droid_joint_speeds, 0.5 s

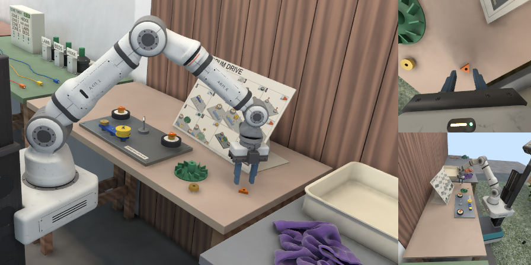R joints 54 37 90 0 53 76, 408 -476 31, 0 0 -100, 77 -64 0, 39. Torso joints 393. Camera -731 -1004 706, 78 49 -39, 56 -82 11

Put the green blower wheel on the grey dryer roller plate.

[0.00, 0.07, 0.03, 0.00, -0.10, 0.00, 0.64, 0.000]
